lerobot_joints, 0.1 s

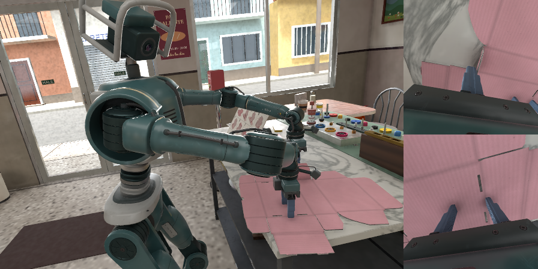R joints 78 16 -106 78 -98 69 -111, 480 -50 15, 0 0 -100, -6 -100 0, 64. L joints 81 22 -98 59 -93 73 -145, 593 167 69, 6 0 -100, -5 -100 0, 0. Torso joints 444. Base. Camera 246 -745 530, -4 95 -30, 99 1 -11
{"right_j1.pos": 78.3, "right_j2.pos": 15.9, "right_j3.pos": -106.1, "right_j4.pos": 78.1, "right_j5.pos": -97.6, "right_j6.pos": 69.0, "right_j7.pos": -111.2, "right_grip.pos": 58, "left_j1.pos": 81.1, "left_j2.pos": 22.4, "left_j3.pos": -98.5, "left_j4.pos": 59.2, "left_j5.pos": -93.0, "left_j6.pos": 73.0, "left_j7.pos": -144.8, "left_grip.pos": 0, "t1.pos": 443.7, "forward.pos": 0.0, "left.pos": 0.0, "turn_left.pos": 0.0}

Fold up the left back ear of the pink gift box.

{"right_j1.pos": 77.3, "right_j2.pos": 15.8, "right_j3.pos": -106.3, "right_j4.pos": 77.3, "right_j5.pos": -97.8, "right_j6.pos": 67.7, "right_j7.pos": -111.9, "right_grip.pos": 58, "left_j1.pos": 79.9, "left_j2.pos": 17.7, "left_j3.pos": -98.5, "left_j4.pos": 56.2, "left_j5.pos": -93.4, "left_j6.pos": 72.5, "left_j7.pos": -142.8, "left_grip.pos": 0, "t1.pos": 442.9, "forward.pos": 0.0, "left.pos": 0.0, "turn_left.pos": 0.0}
